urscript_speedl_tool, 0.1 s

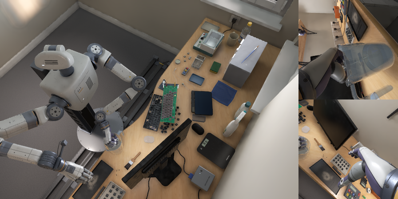R -408 1244 208, 0 100 0, 94 0 -34, 96, tips 15 -12 123, 21 106 124, 4 106 125, -13 107 122, -28 104 102. L -257 1447 416, 73 64 -25, 32 0 95, 0, tips 18 -42 106, 20 -51 108, 7 -43 70, -10 -41 63, -21 -40 56. Base. Camera 1568, -3 89 46, 100 3 0

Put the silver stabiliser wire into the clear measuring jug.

speedl(in_tool([0.000, 0.000, 0.000, 0.00, 0.00, 0.00]), a=5) # right
rq_move(0) # right
set_thumb([0.000, 0.000, 0.000]) # right
set_index([0.000, 0.000, 0.000]) # right
set_middle([0.000, 0.000, 0.000]) # right
set_ring([0.000, 0.000, 0.000]) # right
set_little([0.000, 0.000, 0.000]) # right
speedl(in_tool([0.000, 0.000, 0.000, 0.00, 0.00, 0.00]), a=5) # left
rq_move(254) # left
set_thumb([-0.005, 0.011, 0.002]) # left
set_index([-0.002, -0.009, 0.009]) # left
set_middle([0.000, 0.000, 0.000]) # left
set_ring([0.000, 0.000, 0.000]) # left
set_little([0.000, 0.000, 0.000]) # left
set_base([0.000, 0.000, 0.00])
